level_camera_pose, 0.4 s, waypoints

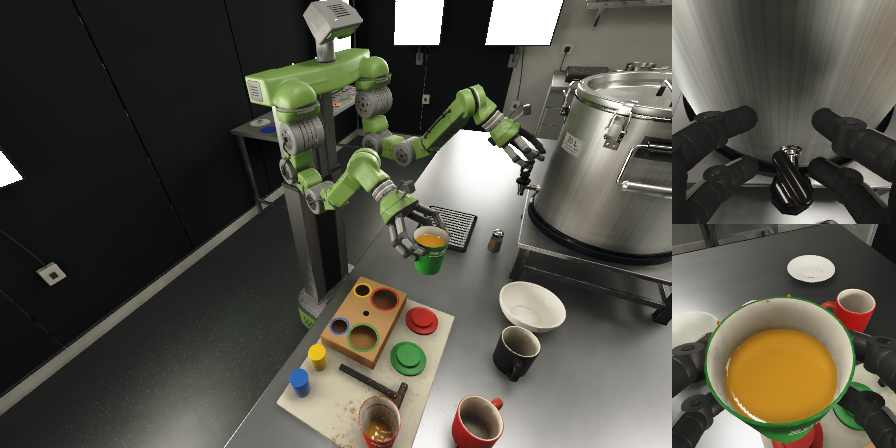R 178 482 531, 54 50 -68, -79 0 -62, 68, tips 18 -44 147, 18 40 147, -18 38 147, -18 -41 147. L 555 433 831, 70 58 -42, -51 0 -86, 33, tips 18 25 146, 18 -25 147, -18 -25 147, -18 25 147. Base. Camera 751, -5 60 79, 100 8 0
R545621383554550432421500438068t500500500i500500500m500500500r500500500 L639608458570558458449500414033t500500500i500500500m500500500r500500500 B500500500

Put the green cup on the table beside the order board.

R559651398560550437428500431053t500511499i500479497m500481497r500522497 L639608458570558458449500414034i500500499m500500499r500499499
